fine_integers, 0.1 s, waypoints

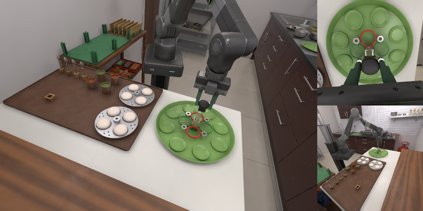R 618 151 154, 0 0 -100, 30 95 0, 41. Base. Camera 1092 -43 552, -74 4 -67, -4 99 10
61759,15141,15364,4765,31029,17,4075,0,0,0

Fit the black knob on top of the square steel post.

61757,14979,15360,4766,31067,-55,3681,46,-17,0
